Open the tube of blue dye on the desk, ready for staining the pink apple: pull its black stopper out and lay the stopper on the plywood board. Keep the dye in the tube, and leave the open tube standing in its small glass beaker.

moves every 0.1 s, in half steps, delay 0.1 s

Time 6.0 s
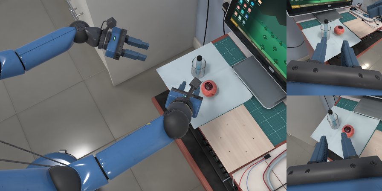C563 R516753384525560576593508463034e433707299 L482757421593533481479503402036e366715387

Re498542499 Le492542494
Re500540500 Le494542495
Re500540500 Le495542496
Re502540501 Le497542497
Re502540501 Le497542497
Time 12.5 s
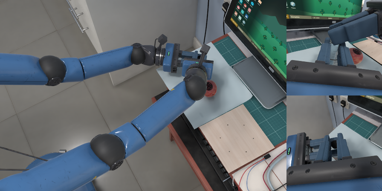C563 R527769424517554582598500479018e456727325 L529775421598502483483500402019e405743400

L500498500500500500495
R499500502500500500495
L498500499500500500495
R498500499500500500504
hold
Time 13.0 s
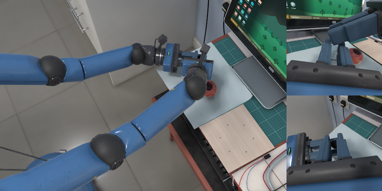C563 R527769424517554582598500480017e456727326 L529775421598502483483500401018e405743400

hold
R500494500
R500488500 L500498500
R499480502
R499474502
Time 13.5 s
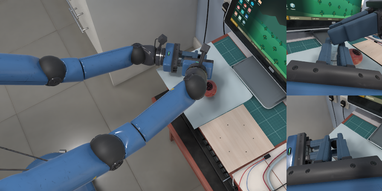C563 R528768424517554582598500479017e456728325 L529774421598502482482500402018e405743400

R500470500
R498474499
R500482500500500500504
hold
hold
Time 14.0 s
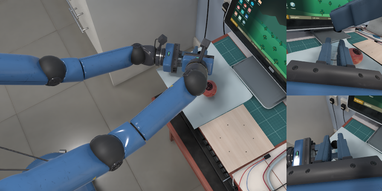C563 R527762424517554582598500480018e455728325 L529775421598502483483500402018e405743400

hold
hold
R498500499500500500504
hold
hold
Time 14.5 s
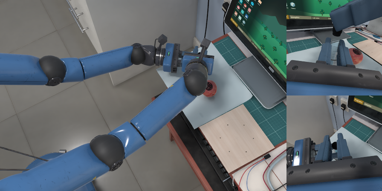C563 R527762424517554582598500480017e455728325 L529775421598502483483500402018e405743400

R500498500500500500504
hold
hold
R509500474500506500500 L500498500500500500537
R519500446500512500500
R530502421500518500500
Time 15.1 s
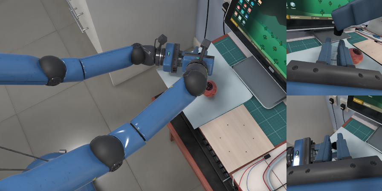C563 R528762422519554582597500478017e455730324 L529775421598502483483500402018e405743400

R536502405500522500500
R538506396500522500500
R538510396500524500500
R539516397500524500500
R538522399500524500500
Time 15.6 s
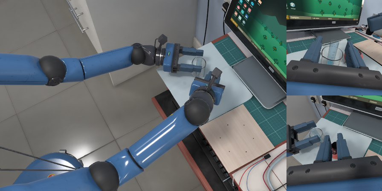C563 R538763396535554576591500458017e450744310 L529774421598502483483500402055e405743400

R537532400500524500500
R536542405500524500500
R531558416500520500500
R525572430500516500500 L497500500
R517572452500510500500 L483500501
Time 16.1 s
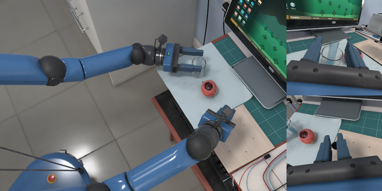C563 R548774369551554567580500440017e445752298 L529774421598502483483500402055e405743400

R510562472 L466498506
R503548487 L448496509502500507500
R500534494 L434494510503502515500
R498518499 L426490511503502521500
R498516499 L423486514505500528500
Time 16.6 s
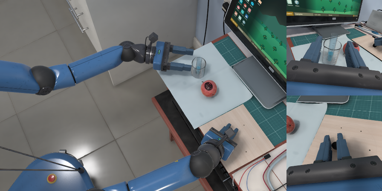C563 R551789362554554565577500436017e444754295 L519774423598509482482500402055e392754396

L433486514505500528500
L450488510503500524500
L471492507501500514500
L490496502500500506500
R498516499
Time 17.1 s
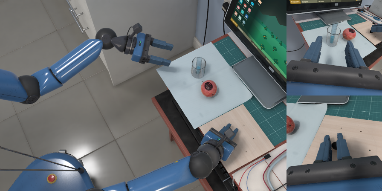C563 R551789362554553565577500436017e444754295 L502770426594530484483501401055e380761393

hold
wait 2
L503502500
L506504500
hold
hold
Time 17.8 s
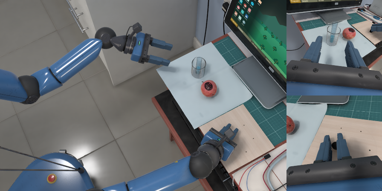C563 R551789362554553565577500436017e444754295 L502770426594530484483500402055e380761393

R498516499496500502528
hold
R498516499497500503500
hold
hold
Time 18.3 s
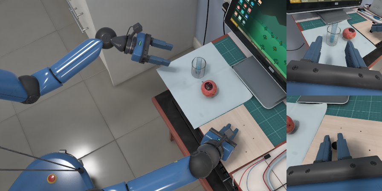C563 R550790362554554565577500436024e444754295 L502770426594530484483500402055e380761393

L500498500
hold
R494488495
R489472488 L500500500
R482450477
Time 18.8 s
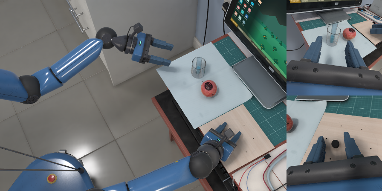C563 R550790361553554565577500436045e444754295 L502770426594531484483500402055e380761393

R471428466
R462420455
R459420450
R463432453
R468446463
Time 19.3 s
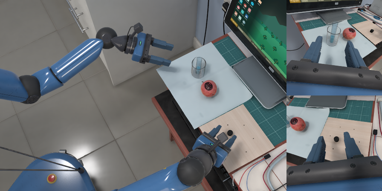C563 R542772351554554564577500436045e436760289 L502771426594531484483500402055e380761393

R480466478
R492486491
hold
hold
hold
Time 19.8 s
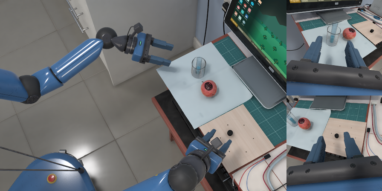C563 R537764346554554565577500436045e434761287 L502771426594531484483500402055e380761393

hold
hold
hold
hold
hold
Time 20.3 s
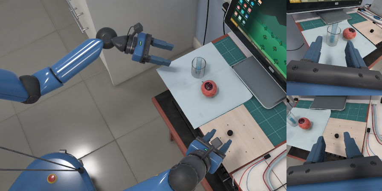C563 R537764346554554565577500436045e434761287 L502771426594531484483500402055e380761393

hold
hold
hold
hold
hold
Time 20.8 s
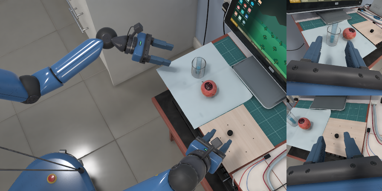C563 R537764346554554565577500436045e434761287 L502771426594531484483500402055e380761393

done
